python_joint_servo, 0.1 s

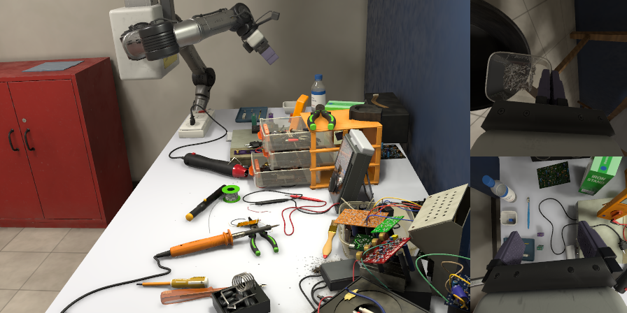R joints 106 64 -96 122 71 -69 -127, 526 -280 1037, 61 11 -79, 17 -98 0, 94. L joints 19 41 -114 84 -53 -61 22, 199 257 417, 71 -13 -69, 56 -48 67, 3. Torso joints 238. Base. Camera 620 -1832 1322, -14 91 -39, 99 13 -7
right.servo_j([1.852, 1.123, -1.669, 2.137, 1.246, -1.202, -2.221])
right.gripper.move(0.094)
left.servo_j([0.326, 0.716, -1.996, 1.469, -0.917, -1.058, 0.376])
left.gripper.move(0.003)
torso.move(0.238)
base.move(0.000, 0.000, 0.000)

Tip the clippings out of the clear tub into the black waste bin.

left.servo_j([0.296, 0.751, -1.973, 1.444, -1.057, -1.055, 0.607])
left.gripper.move(0.000)
